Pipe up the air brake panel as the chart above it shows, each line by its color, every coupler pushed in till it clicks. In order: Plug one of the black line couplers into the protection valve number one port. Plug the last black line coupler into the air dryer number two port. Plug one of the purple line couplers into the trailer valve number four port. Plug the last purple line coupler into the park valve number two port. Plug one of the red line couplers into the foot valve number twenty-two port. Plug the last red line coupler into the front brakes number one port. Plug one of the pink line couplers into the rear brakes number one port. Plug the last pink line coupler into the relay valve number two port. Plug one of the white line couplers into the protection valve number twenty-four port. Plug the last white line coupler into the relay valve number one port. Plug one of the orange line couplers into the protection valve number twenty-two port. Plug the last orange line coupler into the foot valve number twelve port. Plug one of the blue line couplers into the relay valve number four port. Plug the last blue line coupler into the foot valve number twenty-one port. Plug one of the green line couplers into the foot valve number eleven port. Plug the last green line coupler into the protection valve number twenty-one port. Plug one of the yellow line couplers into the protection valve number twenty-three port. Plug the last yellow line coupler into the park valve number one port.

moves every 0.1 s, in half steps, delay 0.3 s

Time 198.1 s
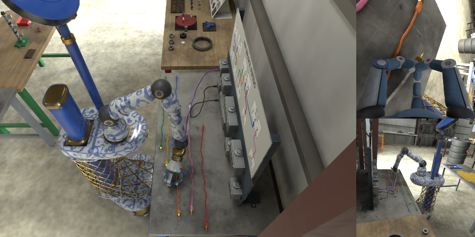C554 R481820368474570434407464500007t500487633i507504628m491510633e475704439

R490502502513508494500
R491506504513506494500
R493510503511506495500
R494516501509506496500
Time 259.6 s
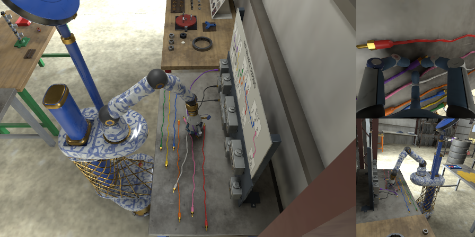C554 R523824453516592464441480422027t500478633i518511633m481510632e472700452

Rt500505499m504498500
R500518500m504497500
hold
Rt500500499i499500501m501499499
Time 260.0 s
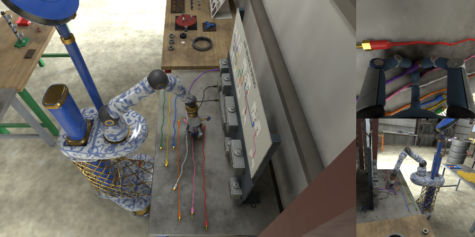C554 R523825452517592464442480421021t500483633i517510631m484510632e472701452

Rt500503498i495497499m505496497
Rt500506496i491495496m508494494
R500514500502500499500i490494496m508493494
R500510500499500498500
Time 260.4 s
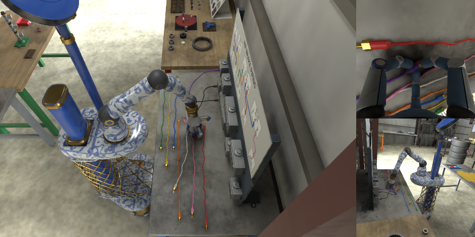C554 R523825452517592464442480421019t500485632i518510630m487509632e472701452

R502506499488500492500i494497500
R502502499476500484500t500505497m507493495e488512568
R502500499468500481500
R502498499466500482500t500506497i495497498m508493495
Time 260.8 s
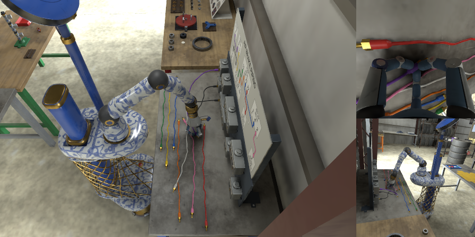C554 R523825452517591463442479421013t500487631i512507628m488509631e472702455

R502500499465500480500
R502498499465498480500
R502498499465498480500t500507497i494497497m508492494
R502496499468500481500
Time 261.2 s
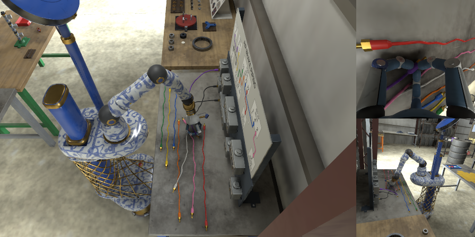C554 R523824452526579444439468427012t500487632i512507630m489510632e470706470

R500486500479500487500
R500478500t500507496i495497497m508491493
R500482500t500506496i498499499m507491494
R500492500t500505497i501501501m506492495
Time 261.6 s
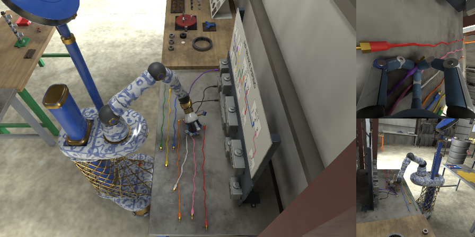C554 R523822452534560428435459436009t500488632i508505628m489511632e468712480

R500498500499500498500
hold
Ri500500501
R500496500
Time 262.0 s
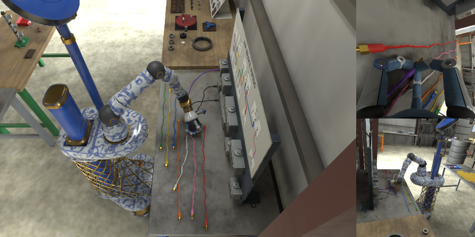C554 R523819452535559427435460436008t500488632i508504627m490511632e467711480

R498478501500496500500
R497458503500492500500i501501501m505493495
R494438507500484500500t500504497
R494428511501474502500e451430488
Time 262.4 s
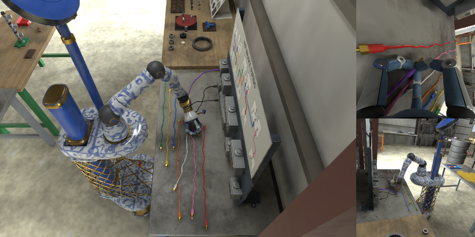C554 R523819452535559427435460436008t500488632i507504628m489510633e466709480

R492422517501468502500m505493496
R492422521501464502500
R498428531503462501500
R505436546503462503500
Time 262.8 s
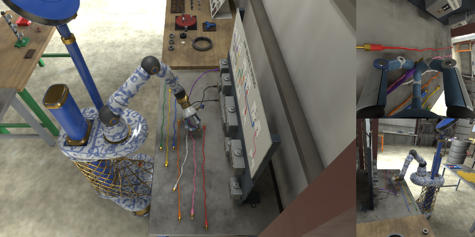C554 R523805454546560434446460426008t500488632i507504628m489510633e456695477

R516448567505464507500
R526458585506466508500
R532464593506466508500
R533466597504466509500t500505497i501500501m506492495
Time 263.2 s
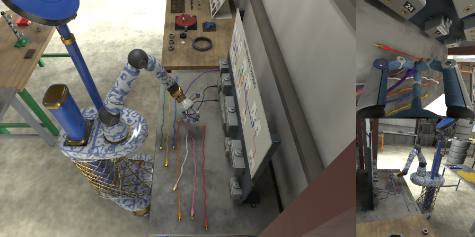C554 R523790463561562451469461413008t500488632i507504628m490510633e446683470

R533466597504466509500i500500501m507492494
R533466597504466509500t500506496
R533466597504466509500
R535468596504466509500i499500500
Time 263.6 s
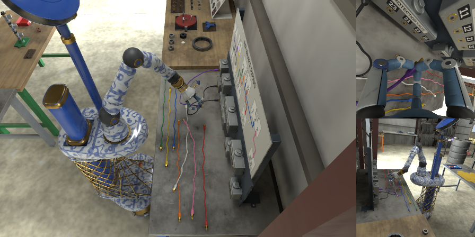C554 R531781486567568471498463407008t500488632i507504627m490510633e444681469

R539472594504466509500
R544476586504468509500
R555490561503478507500
R563504536502486504500
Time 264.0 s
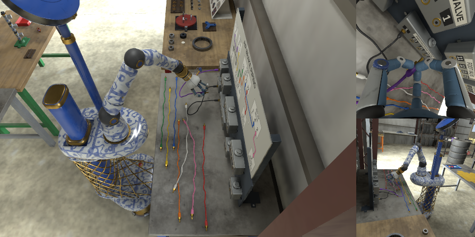C554 R538775505568573487520465409008t500488632i507504628m490510633e448683468

R557512516
R543512503
R523508499
R508504499t500505497i501500501m506492495
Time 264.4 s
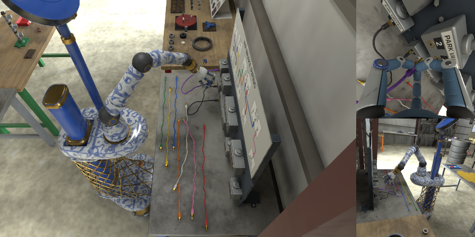C554 R551774517565576497535466413008t500488632i507504627m490510633e457691468

Rt500504498i502501502m505493496
hold
Rt500504497
hold
